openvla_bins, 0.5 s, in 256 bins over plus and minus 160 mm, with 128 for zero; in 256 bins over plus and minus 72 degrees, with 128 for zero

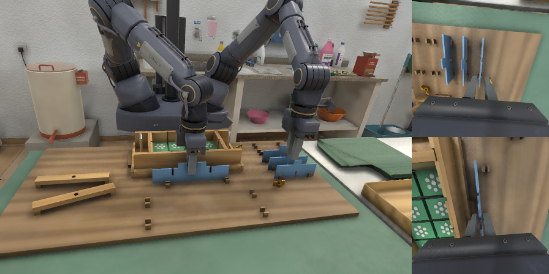R -41 87 719, -8 90 44, 21 44 -87, 14. L 253 48 751, -7 90 44, 20 44 -87, 17. Base. Camera 452, 7 -90 -43

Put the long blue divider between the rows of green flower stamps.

130 128 127 128 128 128 27 128 128 128 128 128 128 40 128 128 128
